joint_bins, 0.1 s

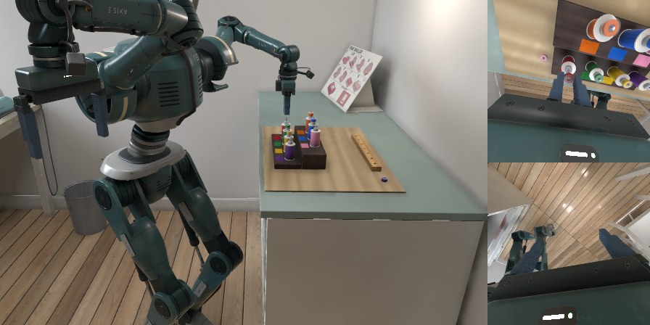R joints 122 -11 85 94 57 98 92, 340 -486 338, 0 0 -100, 0 -100 0, 110. L joints 63 125 -72 133 -81 76 -137, 199 467 135, 0 0 -100, 56 -83 1, 19. Torso joints 374. Base. Camera 934 -822 568, -54 74 -40, 81 59 0

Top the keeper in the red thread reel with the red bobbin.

128 128 128 128 128 128 128 255 127 128 126 128 126 126 128 33 128 128 128 128
